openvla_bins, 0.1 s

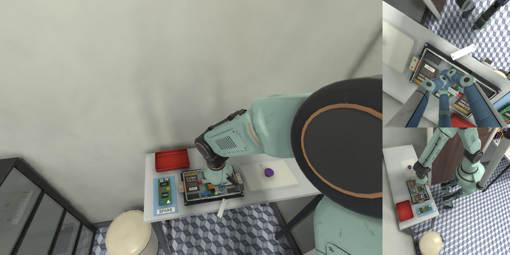R 109 214 648, 21 69 69, -96 26 3, 3, tips 0 11 138, 6 -7 145, -8 -2 145. Base. Camera 1459, 0 -73 -68

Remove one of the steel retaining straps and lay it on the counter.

128 128 128 128 128 128 0 128 128 128 128 128 128 128 128 128 128 128 128
